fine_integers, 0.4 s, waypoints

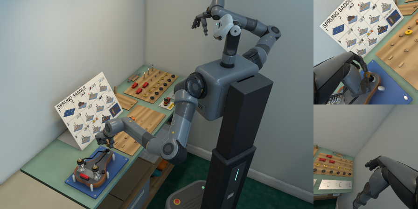R 550 -253 501, 0 0 -100, 100 0 0, 96, tips 17 -13 122, 29 106 123, 6 107 125, -18 107 121. L 295 537 104, -9 -3 -100, -94 -32 10, 6, tips 16 -29 108, 25 -58 109, 6 -45 63, -14 -43 56. Base. Camera -789 953 1287, 65 -44 -62, -54 -84 3
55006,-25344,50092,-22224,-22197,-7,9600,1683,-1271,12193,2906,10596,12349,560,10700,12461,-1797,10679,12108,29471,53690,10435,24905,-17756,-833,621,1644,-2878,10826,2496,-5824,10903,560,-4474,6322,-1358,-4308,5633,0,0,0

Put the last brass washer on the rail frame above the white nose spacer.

55058,-25343,50066,-22224,-22197,-3,9600,1682,-1266,12195,2905,10593,12351,560,10697,12462,-1797,10676,12109,29180,54094,9191,24914,-17749,-901,0,1788,-3578,10513,2400,-5245,10632,560,-4476,6313,-1345,-4312,5625,-4,9,-3
